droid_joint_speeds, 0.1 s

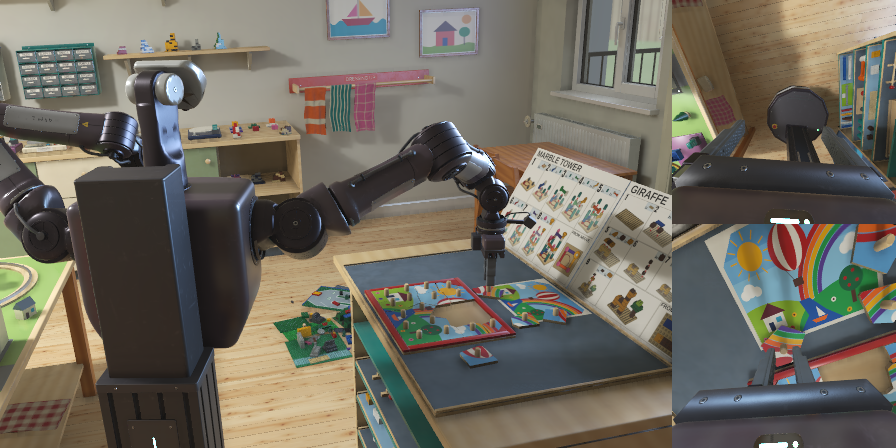R joints -30 119 -3 71 -62 35 -2, 408 -637 51, 0 0 -100, -100 2 0, 24. L joints 162 43 -117 141 -65 51 -172, 283 138 205, 0 0 -100, 0 -100 0, 110. Torso joints 584. Base. Camera -983 -361 667, 95 6 -32, 5 -100 -4

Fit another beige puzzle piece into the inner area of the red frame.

[-0.16, -0.08, 0.08, 0.03, 0.14, -0.10, 0.09, 0.78, 0.00, -0.01, 0.00, -0.01, 0.00, 0.00, 0.00, 0.00, -0.001, 0.000, 0.000, 0.00]
